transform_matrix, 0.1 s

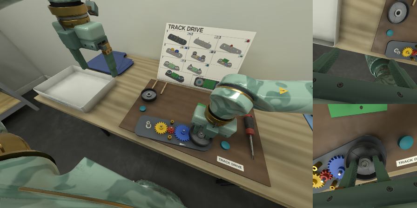R 384 -72 53, 0 0 -100, -8 -100 0, 35. L 388 310 236, 0 0 -100, 0 -100 0, 110. Base. Camera 176 28 426, 59 23 -78, 36 -93 0
right matrix: 0.997 -0.083 -0.001 0.384 -0.083 -0.997 0.001 -0.072 -0.001 -0.001 -1.000 0.053; gripper: 0.035
left matrix: 1.000 0.002 -0.001 0.388 0.002 -1.000 0.000 0.310 -0.001 0.000 -1.000 0.236; gripper: 0.110
base: 0.000 0.000 0.000

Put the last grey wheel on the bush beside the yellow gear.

right matrix: 0.997 -0.083 0.000 0.383 -0.083 -0.997 0.002 -0.072 0.000 -0.002 -1.000 0.059; gripper: 0.040
left matrix: 1.000 0.001 -0.001 0.390 0.001 -1.000 0.000 0.307 -0.001 0.000 -1.000 0.233; gripper: 0.070
